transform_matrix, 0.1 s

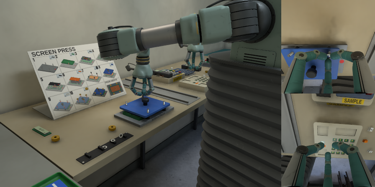R 542 -212 920, 0 0 -100, -24 -97 0, 25, tips 0 -20 147, 18 10 147, -18 10 146. L 474 209 857, -1 0 -100, 67 -74 0, 9, tips 0 15 132, 10 -6 132, -9 -5 131. Base. Camera -328 826 1229, 75 -57 -34, -60 -80 0
right matrix: 0.972 -0.236 0.000 0.542 -0.236 -0.972 0.005 -0.212 -0.001 -0.005 -1.000 0.920; gripper: 0.025; thumb: 0.000 -0.020 0.147; index: 0.018 0.010 0.147; middle: -0.018 0.010 0.146
left matrix: 0.743 0.670 -0.006 0.474 0.670 -0.743 -0.002 0.209 -0.005 -0.002 -1.000 0.857; gripper: 0.009; thumb: 0.000 0.015 0.132; index: 0.010 -0.006 0.132; middle: -0.009 -0.005 0.131
base: 0.000 0.000 0.000

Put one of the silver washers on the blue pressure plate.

left matrix: 0.742 0.670 0.001 0.474 0.670 -0.742 -0.007 0.209 -0.004 0.006 -1.000 0.853; gripper: 0.006; thumb: 0.000 0.012 0.131; index: 0.009 -0.003 0.130
